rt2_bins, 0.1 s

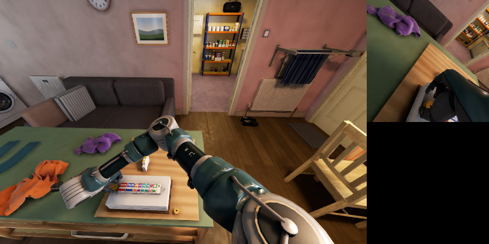R 540 37 895, 0 0 -100, 76 -65 0, 18, tips 15 24 124, 15 68 125, 6 44 74, -10 40 66, -22 39 59. Base. Camera 121 -55 1491, 61 -49 -62, -63 -78 0

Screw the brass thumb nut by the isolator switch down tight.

0 122 129 128 128 128 128 217 128 128 128 128 128 128 128 128 128 128 128 128 128 128 128 128 128 128
